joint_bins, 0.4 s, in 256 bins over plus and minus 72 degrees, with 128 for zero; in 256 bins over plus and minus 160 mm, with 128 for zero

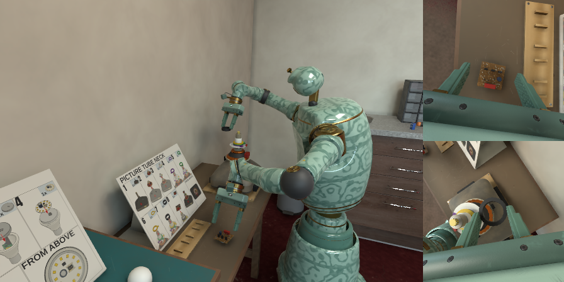R joints 122 54 -85 116 -104 90 -16, 514 -161 305, 27 37 -89, 80 -59 0, 46. L joints 92 64 -95 122 91 -118 -14, 484 375 72, 22 45 -86, 90 -43 1, 80. Torso joints 200. Base. Camera 431 1243 665, 11 -95 -30, -99 -12 0

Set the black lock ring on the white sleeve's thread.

133 125 133 141 137 128 130 84 128 128 128 128 129 127 128 185 127 128 128 128
